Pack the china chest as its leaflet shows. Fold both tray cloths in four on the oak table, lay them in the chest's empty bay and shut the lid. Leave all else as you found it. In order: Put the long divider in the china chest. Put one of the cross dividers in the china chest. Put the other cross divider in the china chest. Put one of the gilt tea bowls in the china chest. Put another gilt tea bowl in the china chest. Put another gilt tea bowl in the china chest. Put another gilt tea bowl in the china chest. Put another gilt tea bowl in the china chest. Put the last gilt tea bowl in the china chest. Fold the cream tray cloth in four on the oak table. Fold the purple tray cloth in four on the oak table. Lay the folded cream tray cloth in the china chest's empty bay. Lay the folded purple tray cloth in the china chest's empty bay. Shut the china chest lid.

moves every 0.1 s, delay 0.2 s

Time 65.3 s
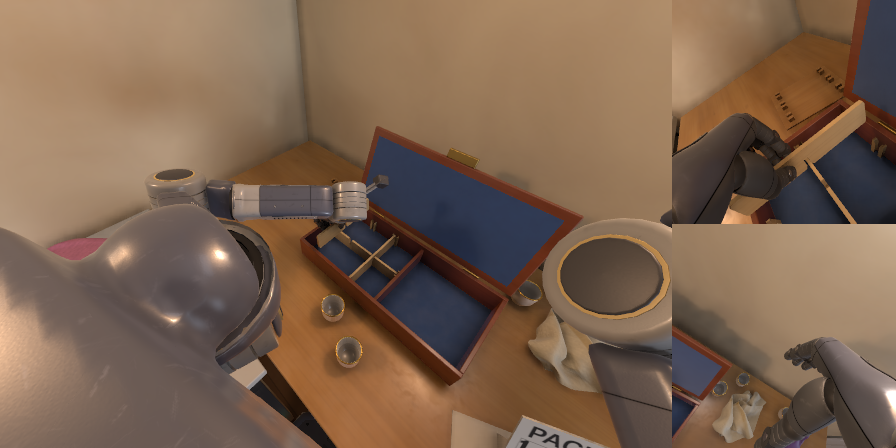C548 R610531306500600500571500571096t515488623i521606624m504606625r487607622l472604602e560547271 L504635369517598512557501418000t516459623i522443626m505446624r488450621l472447610e433579333 E545547

L506501494
L504500495
L503500496
hold
hold
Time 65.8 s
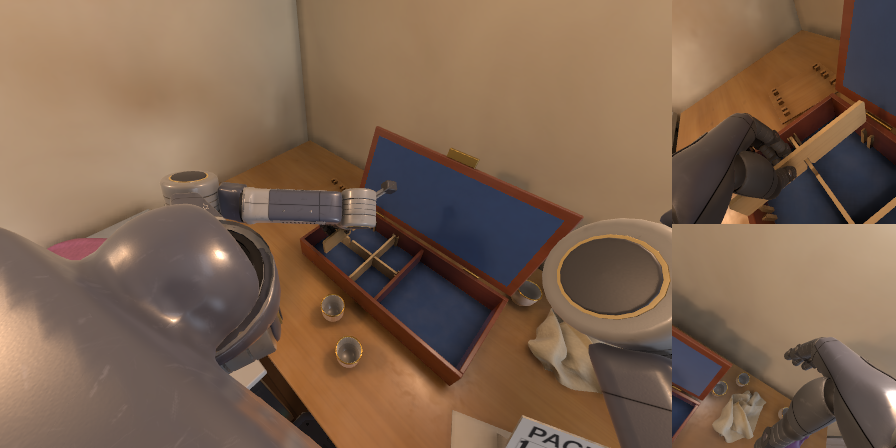C548 R610532306500600500571500571096t515488623i521606624m504606625r487607622l472604602e560547271 L508636366517598512557500418000t516459623i522443626m505446624r488450621l472447610e437581335 E545547

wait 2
L500499498501501500500
L500499498502501501500
L500500498502500501500
L501501498502501502500t500464479i497526486m500510495r501506497e503498503
L501501498503501502500e505496504
